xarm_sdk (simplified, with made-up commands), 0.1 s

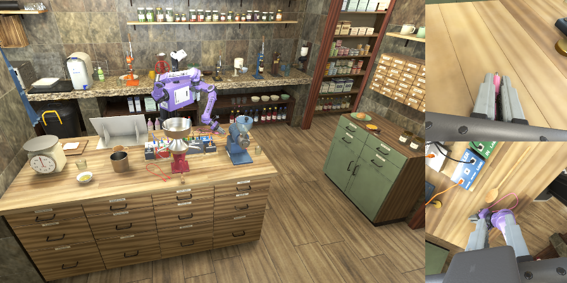R 545 -215 384, -1 6 -100, -98 -20 0, 27. L 660 13 18, 77 33 -54, 39 -92 0, 11. Base. Camera 1862 -1516 1128, -56 64 -53, 75 66 1
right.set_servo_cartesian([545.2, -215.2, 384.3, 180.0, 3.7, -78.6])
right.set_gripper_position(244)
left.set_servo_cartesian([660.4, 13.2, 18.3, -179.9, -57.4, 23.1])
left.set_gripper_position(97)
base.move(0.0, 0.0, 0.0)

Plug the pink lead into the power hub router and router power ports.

right.set_servo_cartesian([545.9, -215.0, 384.1, 180.0, 3.7, -78.6])
left.set_servo_cartesian([660.6, 14.0, 16.4, -179.6, -57.2, 22.9])
left.set_gripper_position(0)
